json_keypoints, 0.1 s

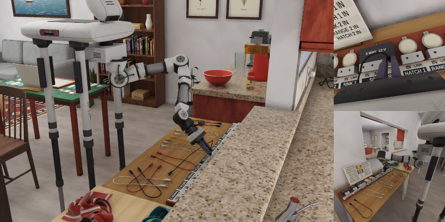R 809 -55 808, 71 0 -71, 0 -100 -1, 11. Base. Camera 1321 -1523 1564, -43 84 -33, 89 45 -1
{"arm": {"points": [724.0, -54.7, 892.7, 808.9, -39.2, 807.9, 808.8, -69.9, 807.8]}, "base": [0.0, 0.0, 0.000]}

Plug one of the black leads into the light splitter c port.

{"arm": {"points": [724.1, -54.3, 886.5, 810.6, -44.5, 803.2, 810.5, -64.5, 803.2]}}
